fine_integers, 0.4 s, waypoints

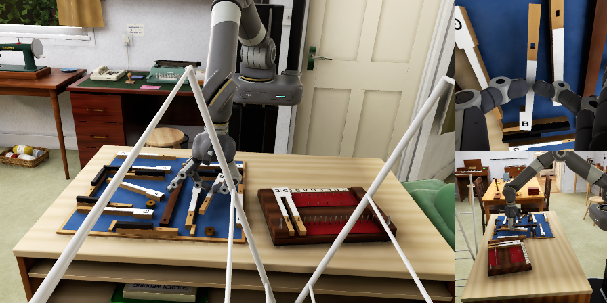R 685 -130 52, -1 -5 -100, -19 -98 5, 5, tips 0 -15 158, 30 108 170, 0 12 161, -30 104 172. Base. Camera 1553 -66 570, -91 -3 -42, -4 100 3
68459,-13030,5220,30794,-3024,-79,464,0,-1547,15848,3034,10819,17014,0,1247,16059,-3034,10417,17199,0,0,0

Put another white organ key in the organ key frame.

68491,-13039,6660,30796,-3020,-104,0,0,-982,15514,3034,10394,17196,0,283,15552,-3034,9788,17511,-6,0,0
